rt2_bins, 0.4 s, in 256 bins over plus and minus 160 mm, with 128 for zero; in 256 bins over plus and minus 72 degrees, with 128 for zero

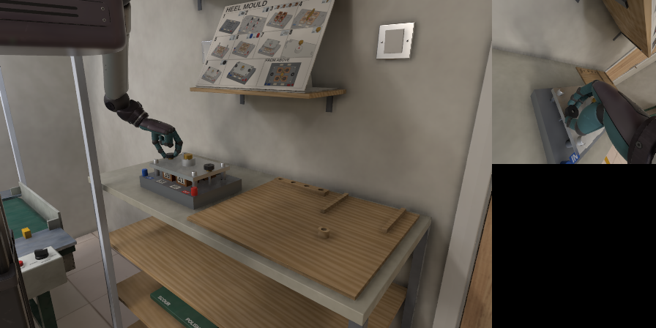R 408 428 104, 16 -9 -98, 81 -56 19, 22, tips 15 28 124, 24 63 126, 6 66 125, -10 42 56, -22 42 51. Base. Camera -9 -557 380, 58 76 -29, 80 -60 -1

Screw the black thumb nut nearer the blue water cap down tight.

0 128 128 128 128 128 113 235 128 128 128 128 128 128 128 128 128 128 128 128 128 128 128 128 128 128
